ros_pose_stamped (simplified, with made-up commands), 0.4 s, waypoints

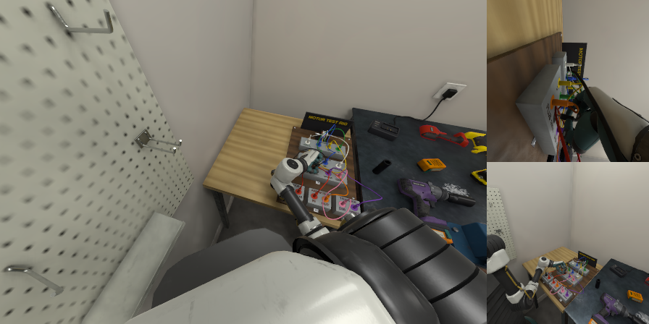R 316 -492 71, -38 -71 -59, 80 -58 18, 0, tips 14 37 106, 19 56 109, 7 45 63, -11 43 56, -22 42 51. Base. Head -22 53. Camera 60 -31 666, 55 -22 -81, -37 -93 0
pose: {position: {x: 0.3160, y: -0.4920, z: 0.0708}, orientation: {x: 0.811, y: 0.368, z: -0.361, w: 0.277}}
gripper: {position: 0.0000}
thumb: {thumb_x: 0.0143, thumb_y: 0.0366, thumb_z: 0.1065}
index: {index_x: 0.0187, index_y: 0.0556, index_z: 0.1090}
middle: {middle_x: 0.0065, middle_y: 0.0454, middle_z: 0.0629}
ring: {ring_x: -0.0106, ring_y: 0.0430, ring_z: 0.0559}
little: {little_x: -0.0218, little_y: 0.0424, little_z: 0.0505}
base: {forward: 0.0000, left: 0.0000, turn_left: 0.000}
head: {pan: -0.382, tilt: 0.931}

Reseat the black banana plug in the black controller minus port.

pose: {position: {x: 0.3160, y: -0.4920, z: 0.0708}, orientation: {x: 0.810, y: 0.368, z: -0.363, w: 0.275}}
thumb: {thumb_x: 0.0211, thumb_y: 0.0568, thumb_z: 0.0939}
index: {index_x: 0.0229, index_y: 0.0371, index_z: 0.0961}
middle: {middle_x: 0.0065, middle_y: 0.0454, middle_z: 0.0621}
ring: {ring_x: -0.0108, ring_y: 0.0429, ring_z: 0.0557}
little: {little_x: -0.0216, little_y: 0.0421, little_z: 0.0504}
base: {forward: -0.0003, left: 0.0004, turn_left: 0.000}
